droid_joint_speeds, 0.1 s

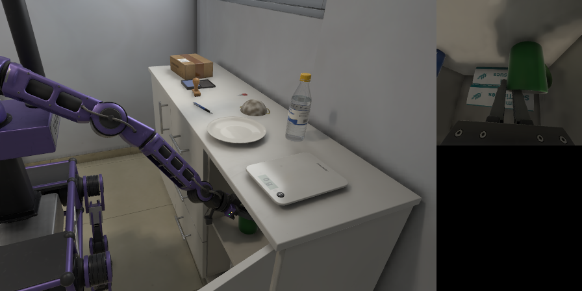R joints -84 113 -32 31 -14 -19 47, 212 745 84, 13 80 -58, -99 17 0, 12. Torso joints 88. Camera 871 311 817, -80 34 -50, 38 93 3

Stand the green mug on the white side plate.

[-0.14, -0.23, 0.01, 0.46, 0.07, -0.21, -0.05, 1.00, 0.000]
